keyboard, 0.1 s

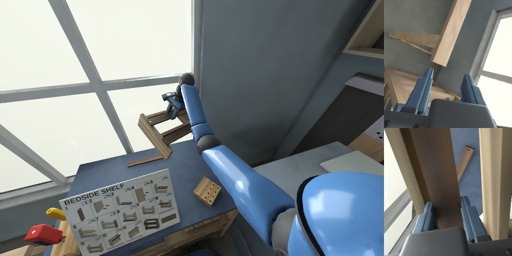R -122 420 618, -44 90 8, 66 38 -65, 39. L -767 556 -86, -55 80 21, -45 -50 74, 45. Base. Head -18 40. Camera 1641, 0 64 76, 100 0 0

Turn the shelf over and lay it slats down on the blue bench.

R> a7 r22 s2 i1 q3 j2 x39 L> d1 r5 w24 i2 e3
